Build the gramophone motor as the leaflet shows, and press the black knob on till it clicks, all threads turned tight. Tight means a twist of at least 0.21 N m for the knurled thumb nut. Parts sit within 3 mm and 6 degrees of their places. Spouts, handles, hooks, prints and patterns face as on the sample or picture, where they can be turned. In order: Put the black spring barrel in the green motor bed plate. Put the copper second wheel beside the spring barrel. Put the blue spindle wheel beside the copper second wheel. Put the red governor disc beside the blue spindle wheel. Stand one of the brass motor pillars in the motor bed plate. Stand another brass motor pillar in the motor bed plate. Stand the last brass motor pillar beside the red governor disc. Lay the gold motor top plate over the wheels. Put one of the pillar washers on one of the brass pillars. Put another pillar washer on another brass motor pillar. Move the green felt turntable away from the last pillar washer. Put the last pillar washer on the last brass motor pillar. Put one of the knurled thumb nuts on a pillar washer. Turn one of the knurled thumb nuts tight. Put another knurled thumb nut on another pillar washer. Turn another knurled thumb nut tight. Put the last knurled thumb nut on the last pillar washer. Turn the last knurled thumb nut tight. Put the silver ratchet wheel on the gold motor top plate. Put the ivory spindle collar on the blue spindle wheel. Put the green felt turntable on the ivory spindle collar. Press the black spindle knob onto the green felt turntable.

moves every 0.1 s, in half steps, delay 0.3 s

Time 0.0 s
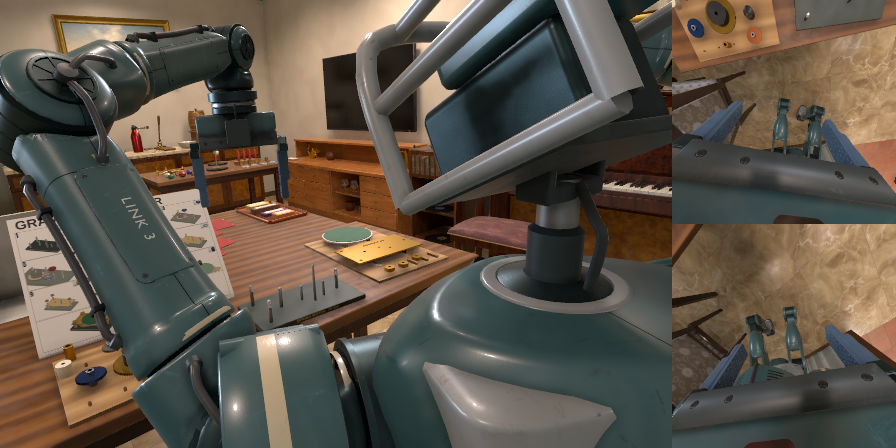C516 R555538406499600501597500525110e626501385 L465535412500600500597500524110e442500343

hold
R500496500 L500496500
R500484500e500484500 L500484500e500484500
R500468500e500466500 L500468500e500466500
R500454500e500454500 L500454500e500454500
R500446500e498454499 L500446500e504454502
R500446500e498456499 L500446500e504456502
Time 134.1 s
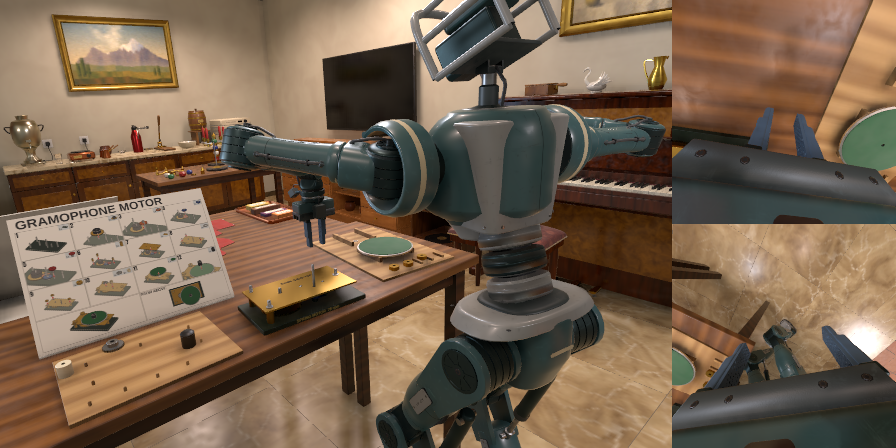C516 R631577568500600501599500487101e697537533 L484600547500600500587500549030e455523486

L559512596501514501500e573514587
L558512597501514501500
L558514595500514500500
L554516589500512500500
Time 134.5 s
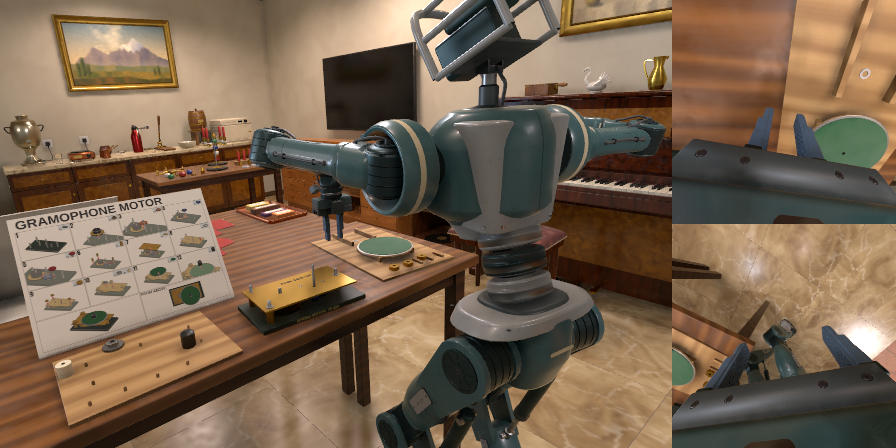C516 R631577568500600501599500487101e697537533 L497602567500600500591500541030e468526505

L548520581501512501500
L530528554
L511532523
L497522506
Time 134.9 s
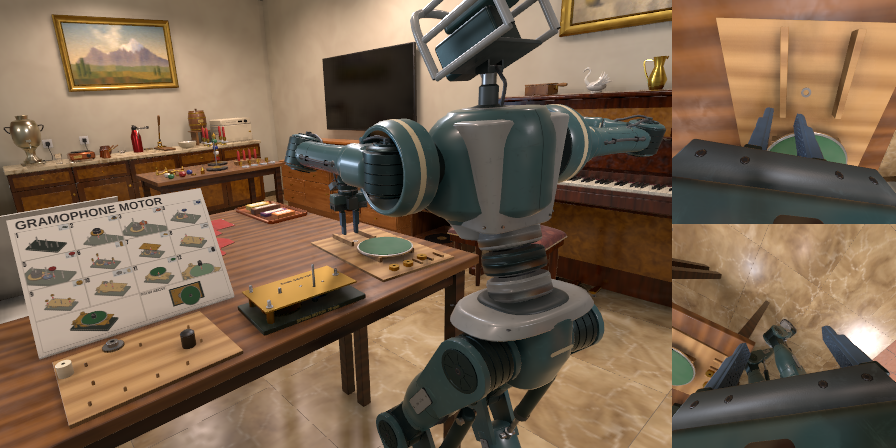C516 R631577568500600500599500487101e697537533 L509606587500600499595500532030e488534519

hold
L499500501
hold
L497500500
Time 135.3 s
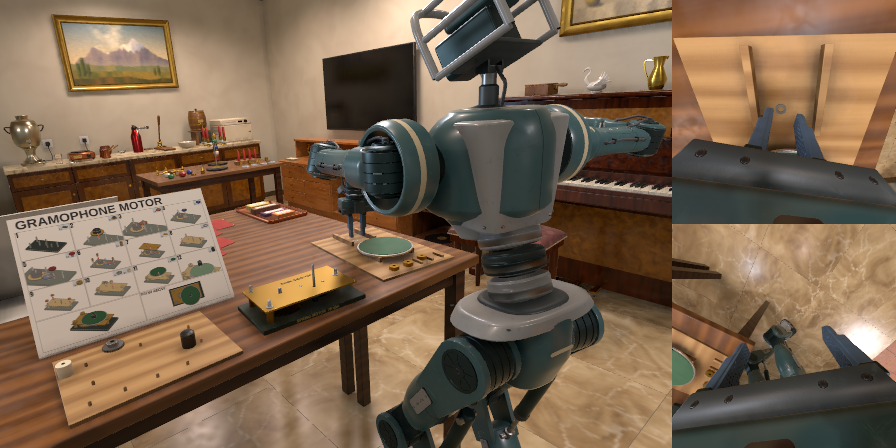C516 R631577568500600500599500487101e697537533 L512611592500600500595500530030e492538522

L494504500
L490510499
L492516500
L496520499
L500518500
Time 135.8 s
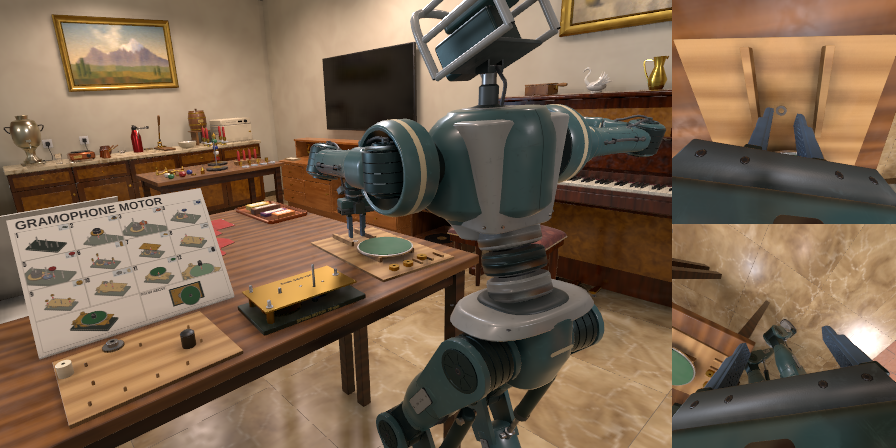C516 R631577568500600500599500487101e697537533 L512611592500600500595500530030e492539521

L500514500
hold
hold
hold
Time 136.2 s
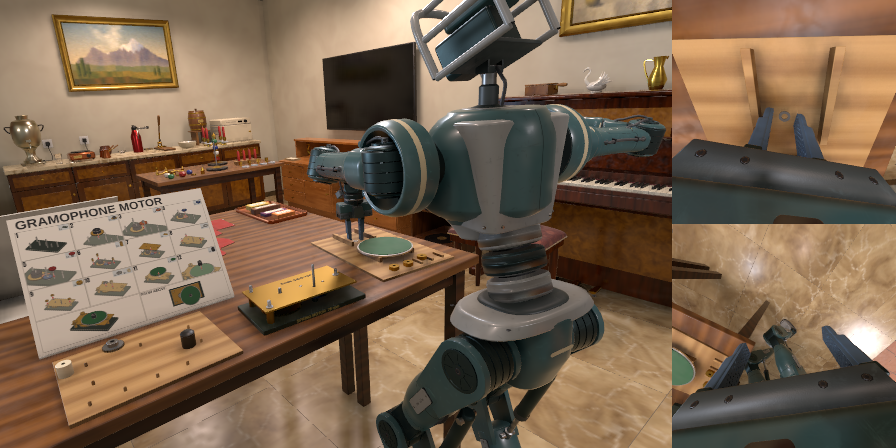C516 R631577568500600500599500487101e697537533 L511615592500600500595500530030e493541522

L500504500500500500497
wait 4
L500504500500500500497
L500504500500500500497
hold
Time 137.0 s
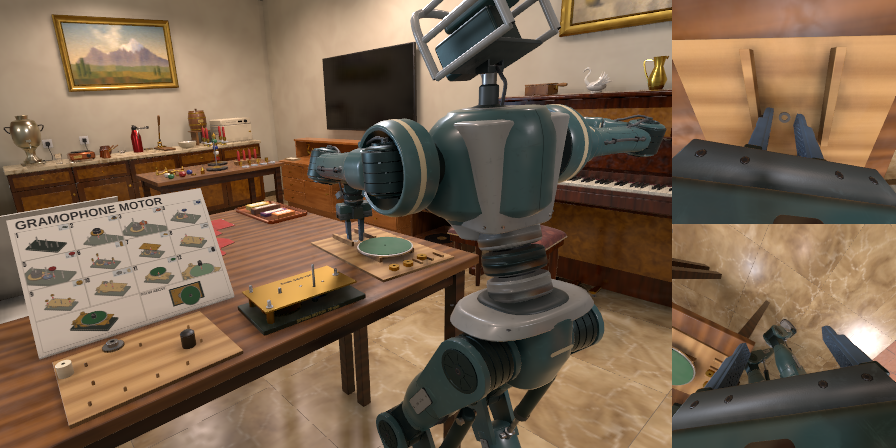C516 R631577568500600500599500487101e697537533 L511615592500600500595500530027e492541521

L497504500499500501497
hold
L497504500501500501497
hold
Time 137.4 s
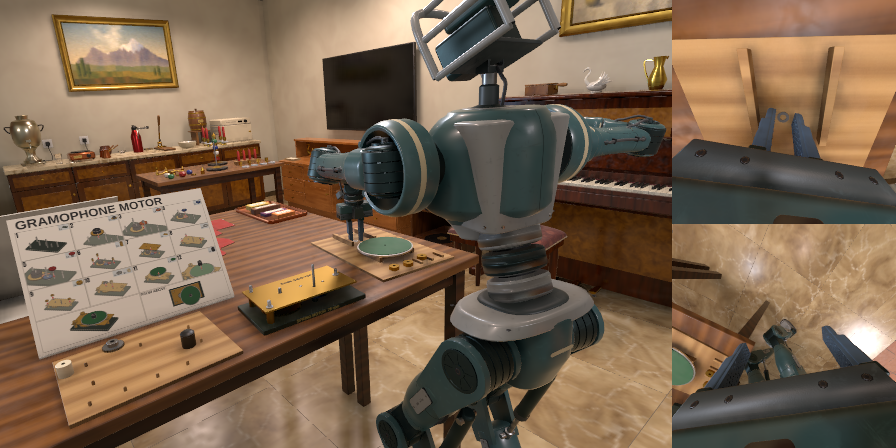C516 R631577568500600500599500487101e697537533 L511615592500600500595500530021e493541522

L496504499500500500497
hold
L499504499499500501497
L499504499
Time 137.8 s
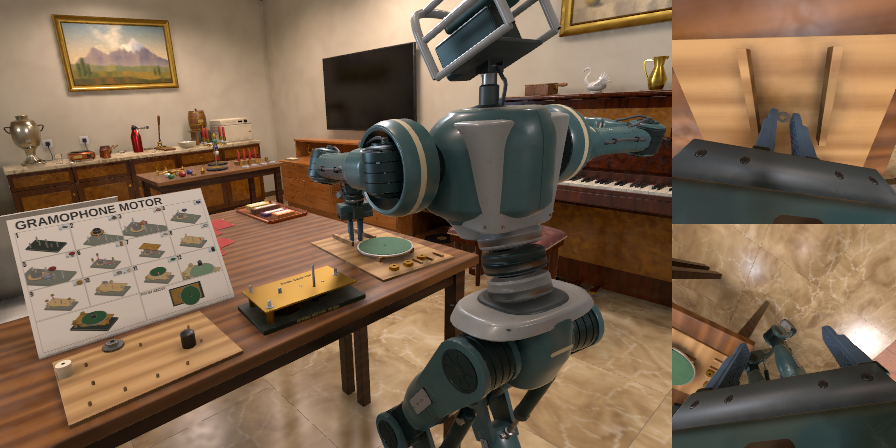C516 R631577568500600500599500487101e697537533 L511615592500600501596500530016e492541521

hold
hold
L499490499e497488500
L497472497500498500500e490472496
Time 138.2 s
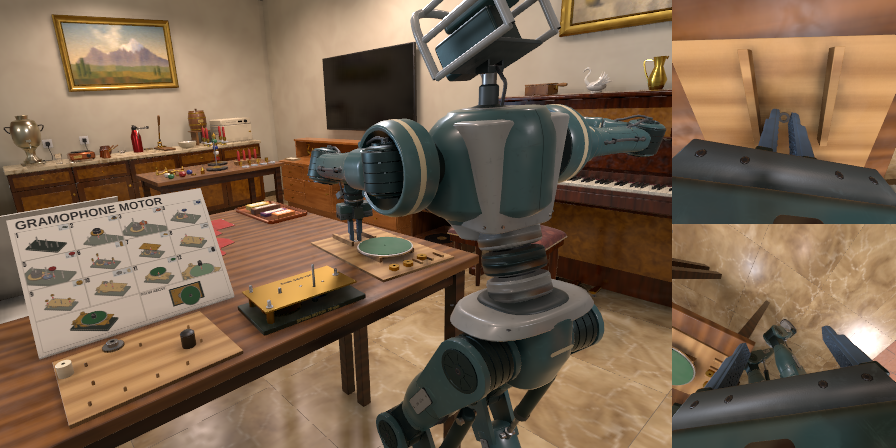C516 R631577568500600500599500487101e697537533 L511615592500600500596500529014e493541522

L489448485
L480440466500496500500
L463452440500492500500
L452474419499488499500
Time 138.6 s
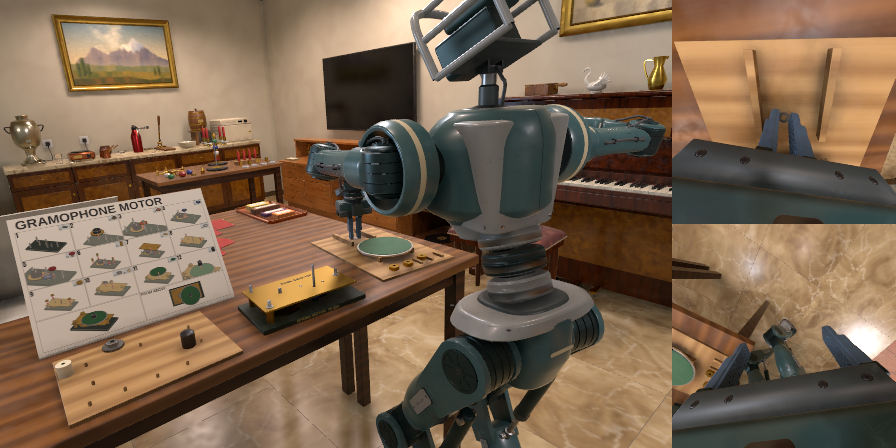C516 R631577568500600500599500487101e697537533 L510610591500600500595500530014e490536521

L445488408499486499500e411468428
L444490407499486499500e421472426
L444490407500488500500e429474423
L442490405500488500500
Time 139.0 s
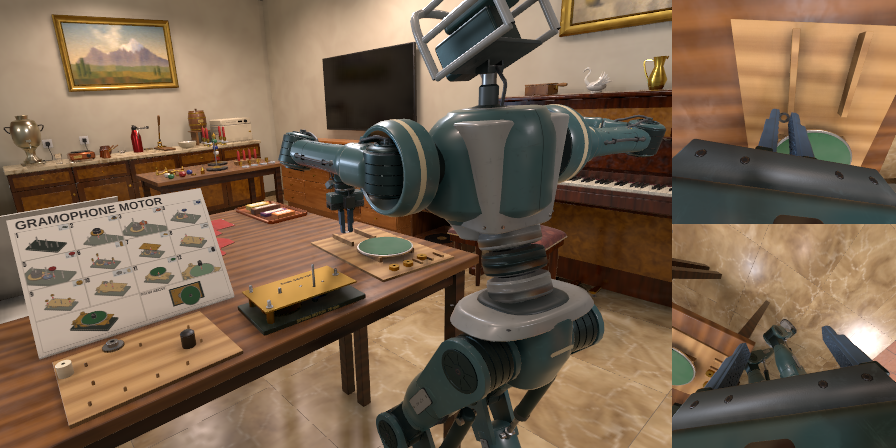C516 R631577568500600500599500487101e697537533 L501602575500600500593500537014e472528509

L442490405499488499500
L444492407499486499500
L445492408497486500500
L444490410497488500500e462490404
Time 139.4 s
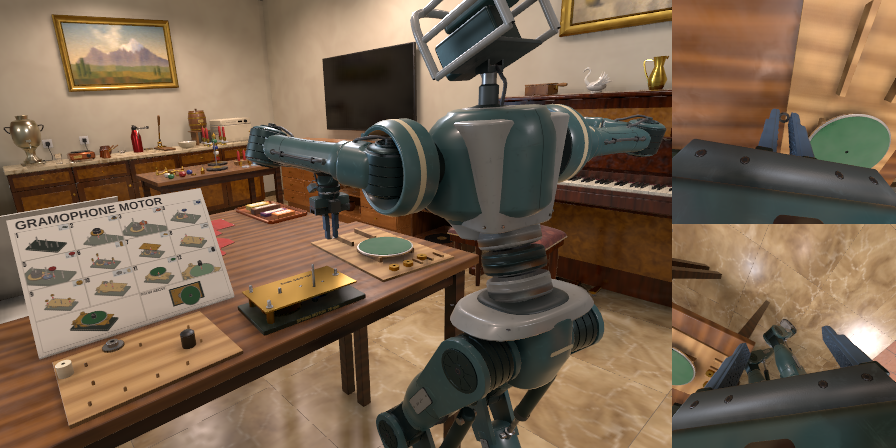C516 R631577568500600500599500487101e697537533 L489600556500600501589500545014e458523491

L444490410499488499500e469490400
L445490408500488500500
L444490407500488500500
L443490408499488501500
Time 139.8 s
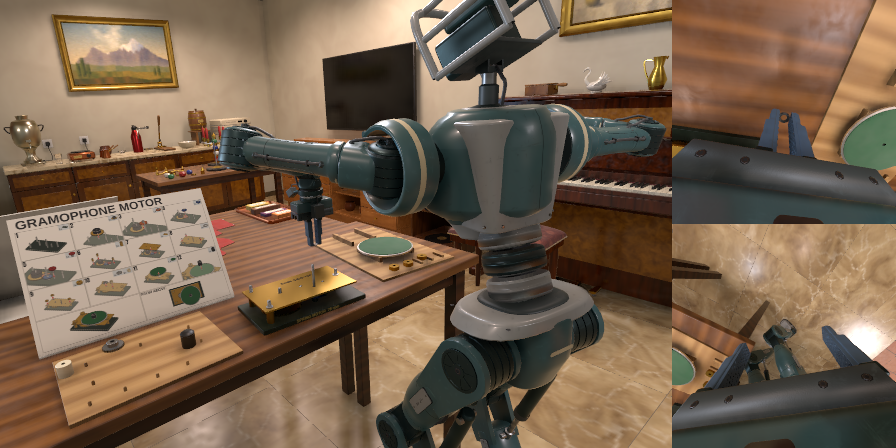C516 R631577568500600500599500487101e697537533 L477598537500600500584500554014e449522470

L443492408497488500500
L445490408497488500500
L444490407500486500500
L445490408500486500500
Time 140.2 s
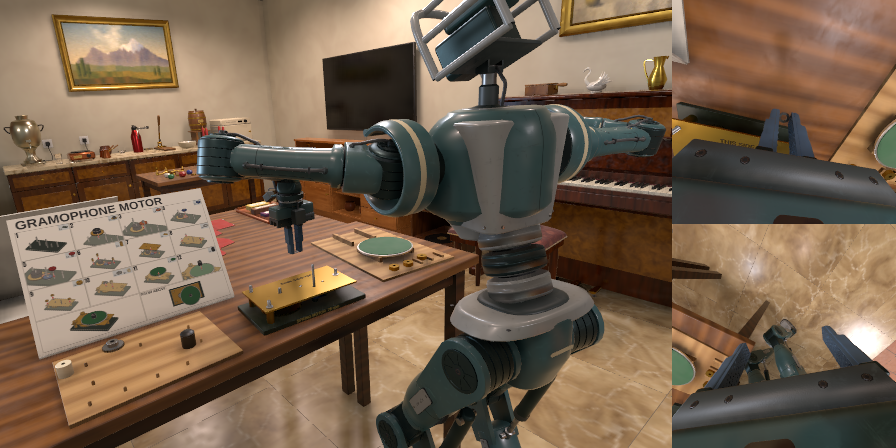C516 R631577568500600500599500487101e697537533 L465596517500600501579500561014e446525446

L444490410499488501500
L444490410497488500500
L446496414499488499500
L452504422500488500500
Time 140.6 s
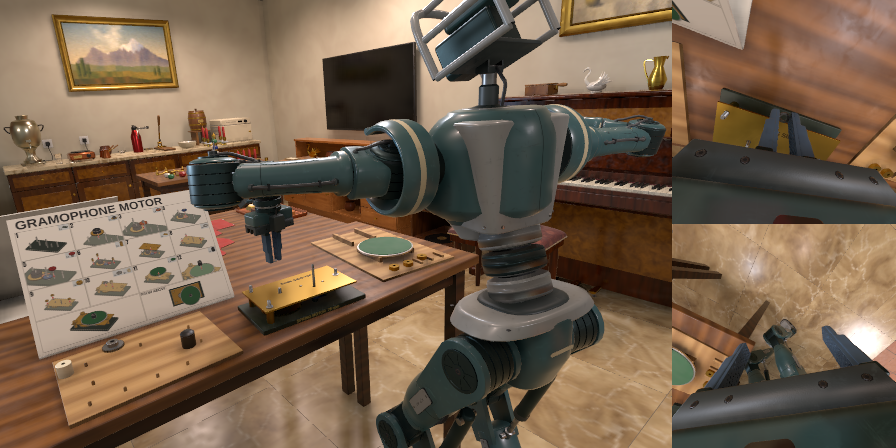C516 R631577568500600500599500487101e697537533 L454594498500600501573500568014e451533422

L469516451e527526457
L486526477
L496520496
hold
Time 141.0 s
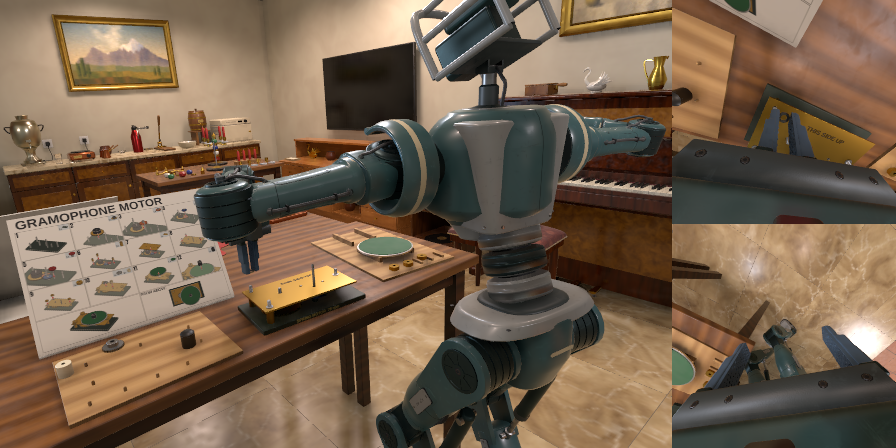C516 R631577568500600500599500487101e697537533 L444595482500600501568499573014e459539408

L500500500
hold
L501500499
L507504495
L510508492
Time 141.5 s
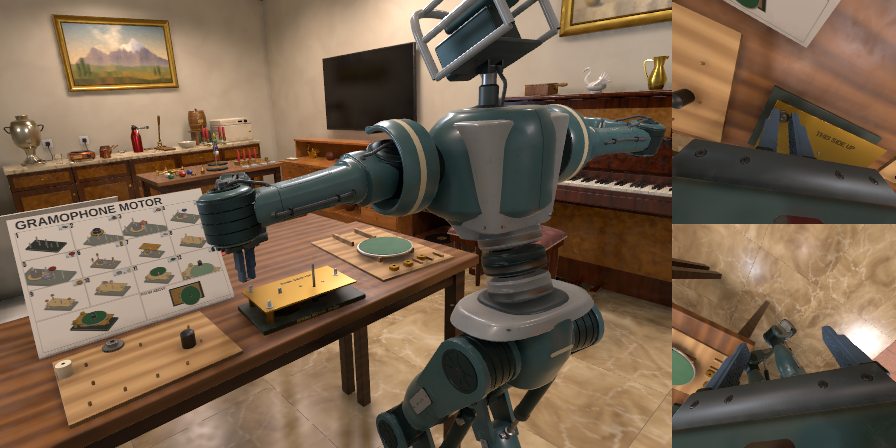C516 R631577568500600500599500487101e697537533 L444597482500600501568499573014e459540408

L508510494
L504510496
L501510499
L500508500
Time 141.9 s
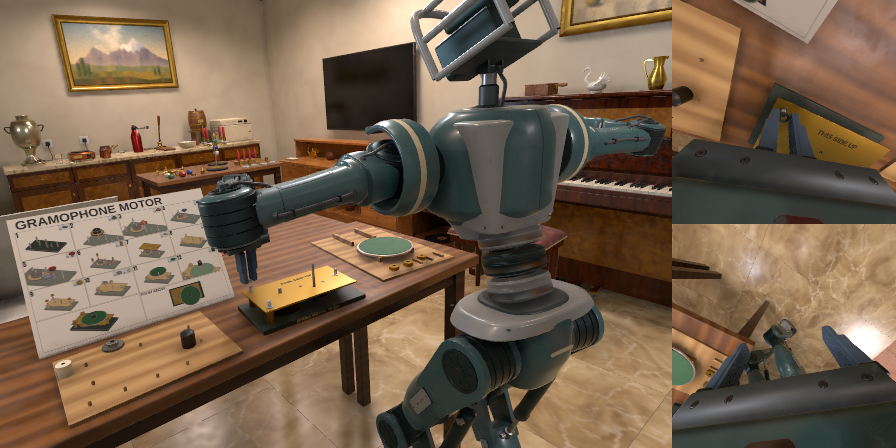C516 R631577568500600500599500487101e697537533 L445598481500600501568500573014e460541407

L500506500
L500504500
L500504500
L500506500
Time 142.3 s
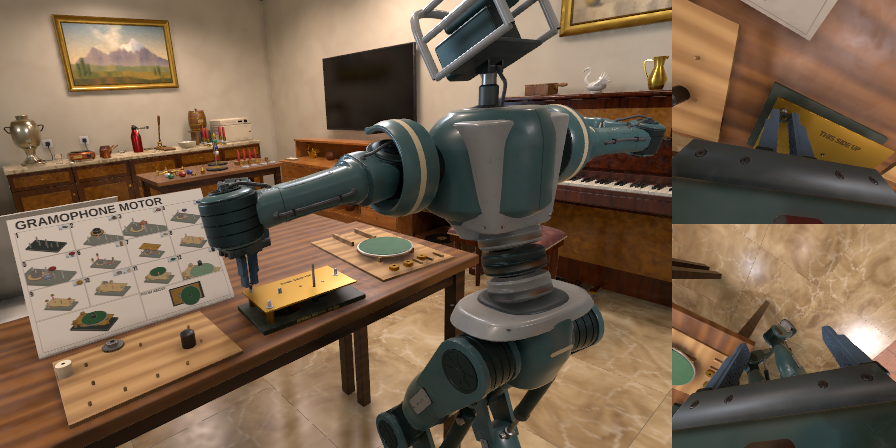C516 R631577568500600500599500487101e697537533 L445600480500600501568500573014e460540406

L500510500
L500514500
L500516500
L500514500
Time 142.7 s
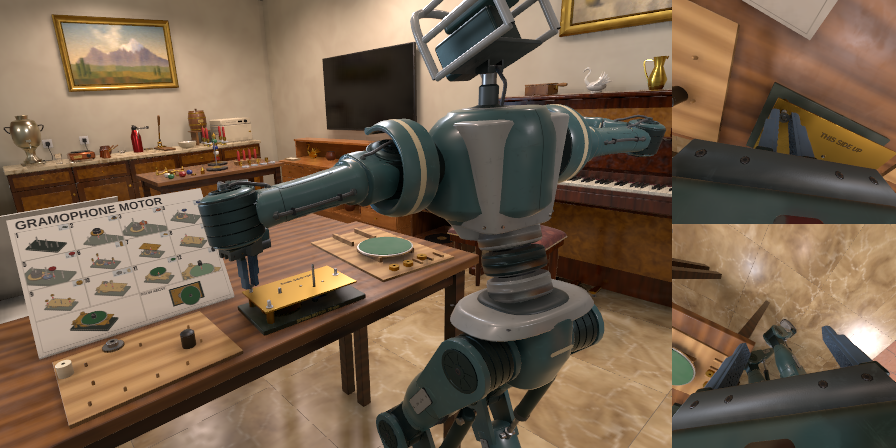C516 R631577568500600500599500487101e697537533 L445602480500600501568500573014e460540407

L500508500
hold
hold
L500500500
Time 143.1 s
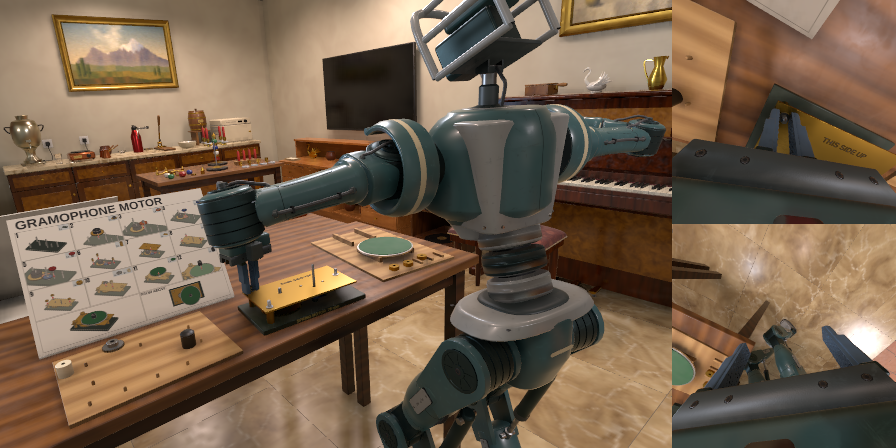C516 R631577568500600500599500487101e697537533 L445604480500600501568500573014e460540407

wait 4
E505508
E517530
E532556
E541571
L499500499 E536563
hold
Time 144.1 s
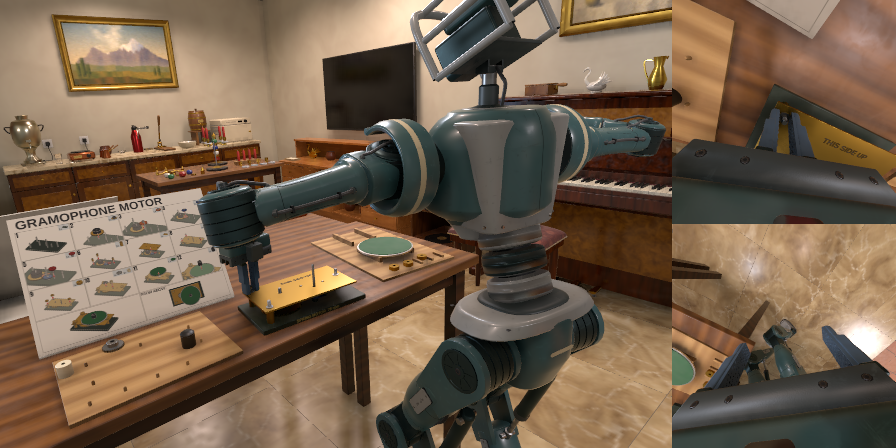C516 R631577568500600500599500487101e697537533 L445604480500600501568500573014e460540407

hold
hold
hold
hold
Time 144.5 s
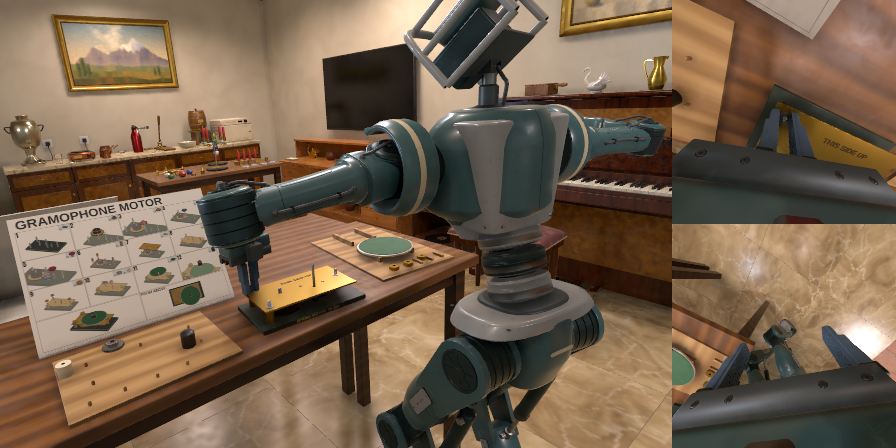C516 R631577568500600500599500487101e697537533 L445604480500600501568499573014e460540407

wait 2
L502500499498500501511
hold
L500500500500500500500
hold
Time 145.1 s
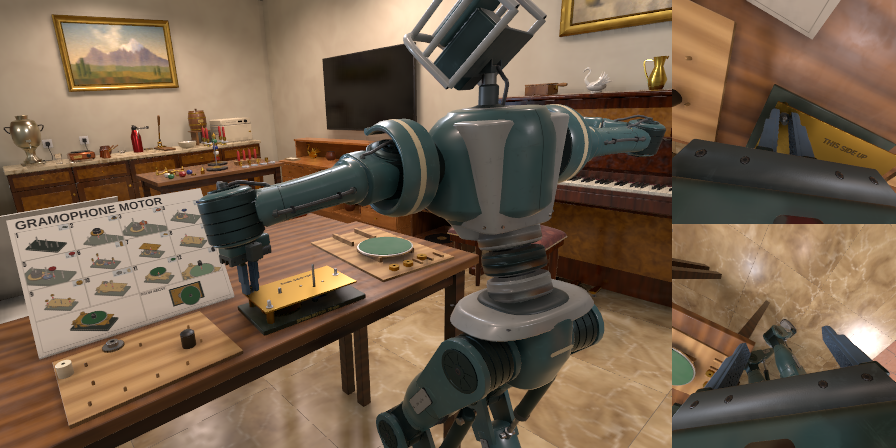C516 R631577568500600500599500487101e697537533 L445604480500600501568499573015e460540407

L500492500
L500478500
L505462504500502500517
L516448511500506500500
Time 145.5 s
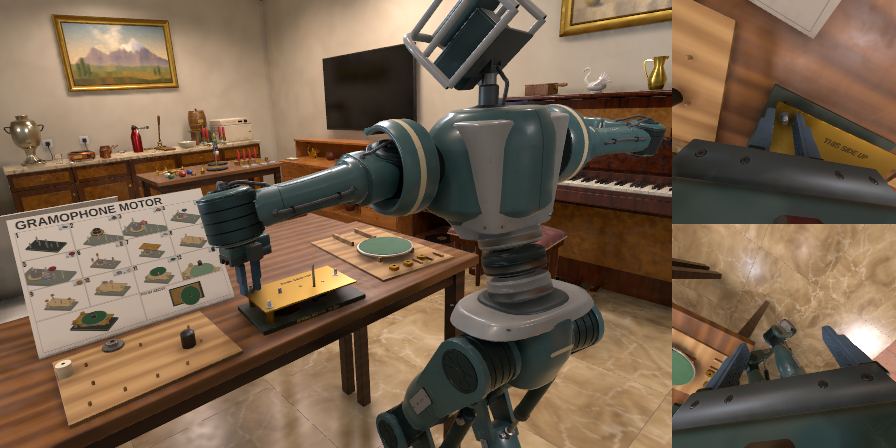C516 R631577568500600500599500487101e697537533 L445604480500600500568500573025e460540407

L533452520500514500500
L556474530500526500500
L572494540499534498500
L580504544499538498500
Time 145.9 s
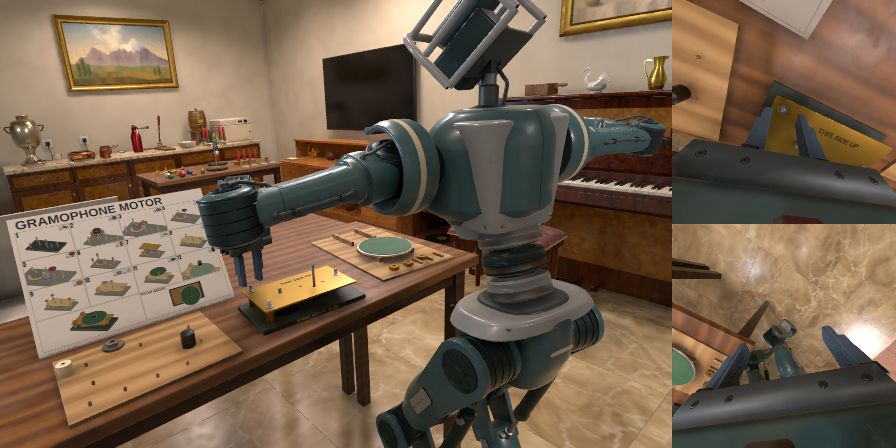C516 R631577568500600500599500487101e697537533 L447596482500600501570500571042e459540407

L580506544500538500500
L582506543500538500500
L579506543500538500500
Re501500502 L580506544502538499500e471464583
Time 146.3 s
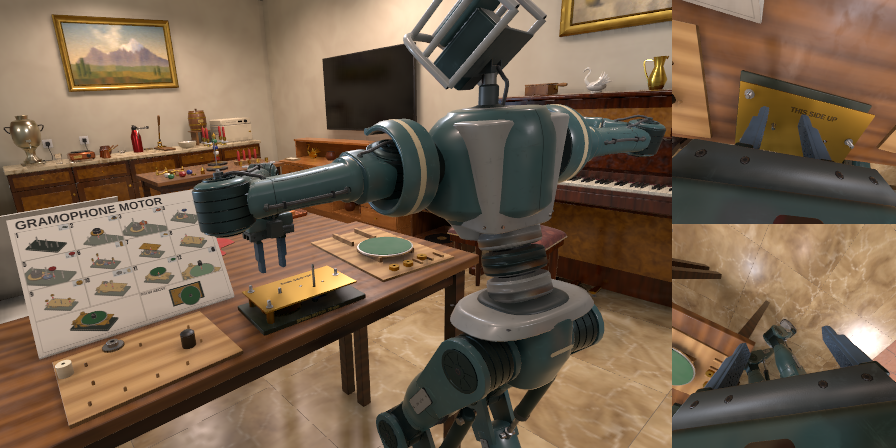C516 R631577568500600500599500487101e697537533 L462594490500600500585500552042e454535417

L580506544502538499500e476460590
L580506544502538499500e483460602
L580506544499536498500
L578504546499536498500
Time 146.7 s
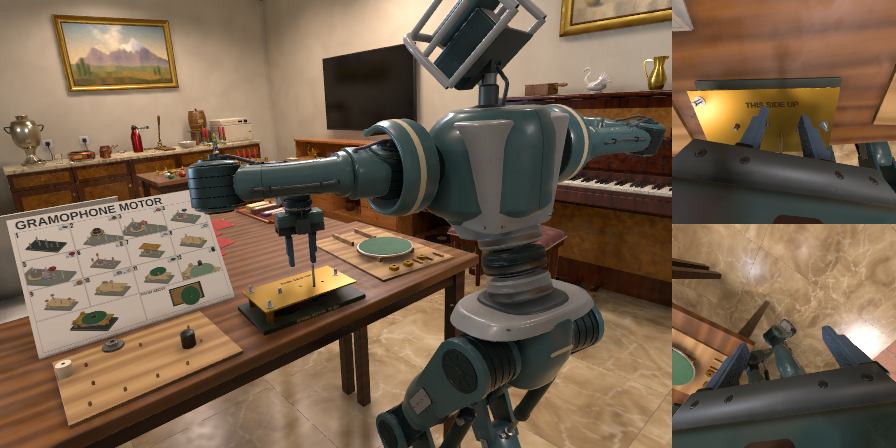C516 R631577568500600500599500487101e697537533 L479596499499600500596500526042e448528434

L580506544502538499500
L580506544502538499500
L582506543502538499500
L580506544500538500500e535486614
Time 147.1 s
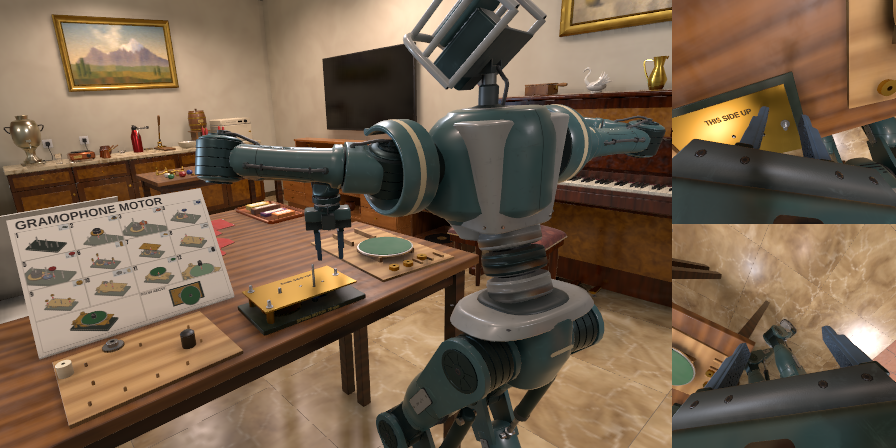C516 R631577568500600500599500487101e697537533 L496597508500600500600500500042e447522458

L580506544500538500500e541488608
L578504546502538499500e550492600
L580506544500538497500
L580506544499536498500
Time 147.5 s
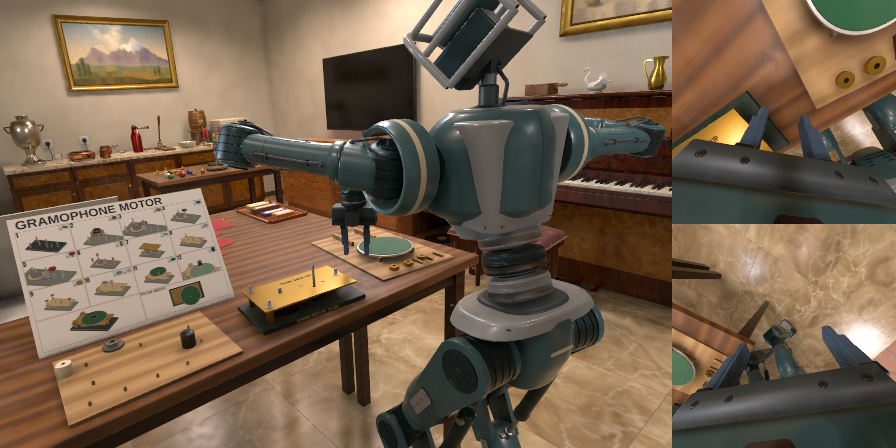C516 R631577568500600500599500487101e697537533 L513598517499600500596501472042e454519482

L580506544500536500500
L580506544502538499500
L580506544502538499500
L577506544500538500500
